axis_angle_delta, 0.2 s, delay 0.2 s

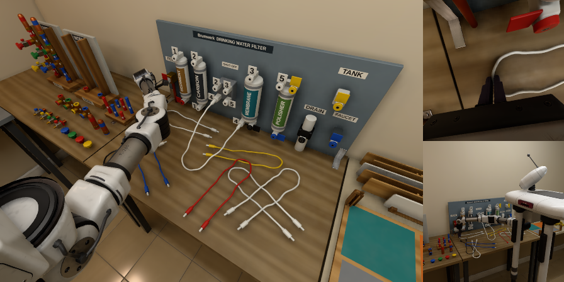R 857 393 23, 25 -1 -97, 1 -100 2, 5. Base. Camera 294 -296 684, 57 39 -72, 54 -84 -4

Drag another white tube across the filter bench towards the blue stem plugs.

position: -2.6 -1.9 10.0; rotation: 0.32 0.95 0.00 1.5; gripper: 0.0
base: 0.0 0.0 0.0
